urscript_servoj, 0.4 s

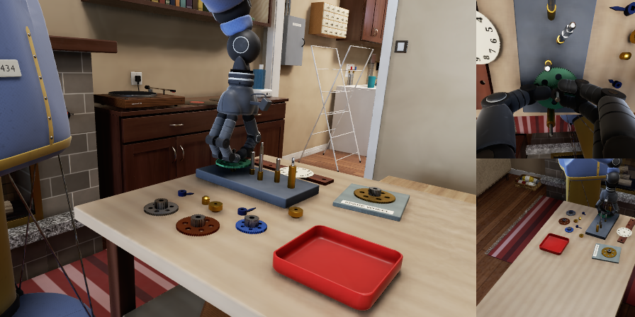R joints 120 15 -120 107 -65 23 -59, 704 2 52, -3 -6 -100, -54 -84 6, 11, tips 0 -18 158, 15 13 159, -15 17 160. Torso joints 512. Camera 845 -823 278, -15 95 -26, 98 17 4
servoj([2.0970, 0.2569, -2.1005, 1.8596, -1.1265, 0.4053, -1.0284])
rq_move(237)
set_thumb([0.000, -0.018, 0.158])
set_index([0.015, 0.013, 0.159])
set_middle([-0.015, 0.017, 0.160])
set_torso([0.512])

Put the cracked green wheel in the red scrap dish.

servoj([2.1675, 0.2647, -2.0820, 1.8504, -1.1554, 0.4844, -1.0498])
rq_move(255)
set_thumb([0.000, -0.013, 0.155])
set_index([0.015, 0.009, 0.158])
set_middle([-0.015, 0.011, 0.157])
